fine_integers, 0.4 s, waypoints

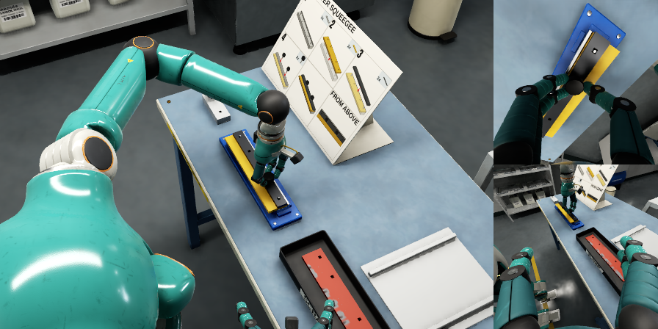R 335 -46 242, 24 86 -45, 96 -26 2, 126, tips 0 -75 146, 12 74 147, -12 74 147. L 416 370 71, 0 0 -100, -76 -64 0, 19, tips 0 18 145, 12 -18 147, -12 -17 146. Base. Camera 178 -422 1120, 14 62 -77, 98 -22 1
33500,-4643,24222,-17790,-13733,-11083,12610,0,-7488,14559,1152,7363,14674,-1151,7362,14674,41556,36983,7061,-28476,13234,90,1854,0,1827,14547,1152,-1806,14682,-1151,-1668,14616,0,0,0

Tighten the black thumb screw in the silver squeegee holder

33481,-4606,24253,-17791,-13736,-11084,12610,0,-7487,14560,1152,7360,14675,-1152,7360,14675,41558,37206,7063,-19420,24655,151,432,0,673,14131,1151,-817,14381,-1151,-1094,14432,18,-34,-3
